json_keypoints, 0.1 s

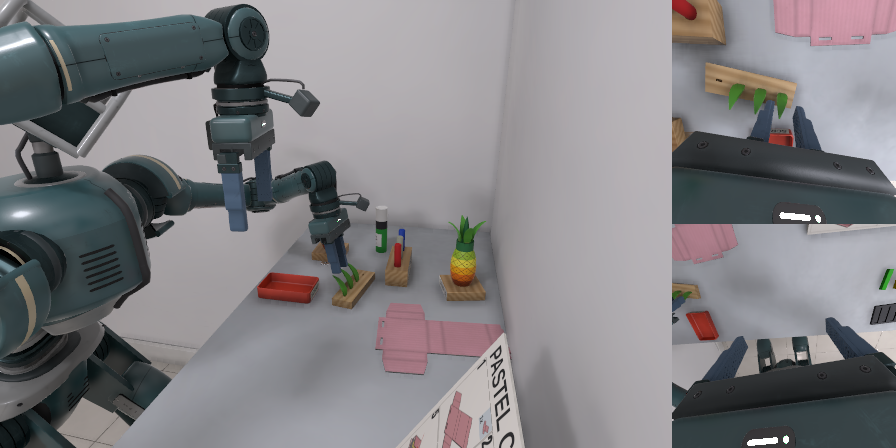R 403 -107 358, 0 0 -100, 0 -100 0, 110. L 476 250 97, 20 -8 -98, -31 -95 2, 28. Base. Camera 577 -639 535, -11 93 -35, 99 11 -3
{"right": {"points": [402.6, -107.3, 478.2, 402.8, -42.2, 358.3, 402.5, -172.2, 358.1]}, "left": {"points": [451.5, 259.9, 214.3, 468.2, 227.3, 97.6, 483.1, 272.4, 96.8]}, "base": [0.0, 0.0, 0.000]}

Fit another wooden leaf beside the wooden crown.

{"right": {"points": [402.7, -107.4, 478.2, 402.8, -42.2, 358.3, 402.6, -172.2, 358.1]}, "left": {"points": [451.4, 259.8, 212.1, 468.7, 227.5, 95.4, 483.4, 272.8, 94.8]}, "base": [0.1, 0.2, 0.000]}
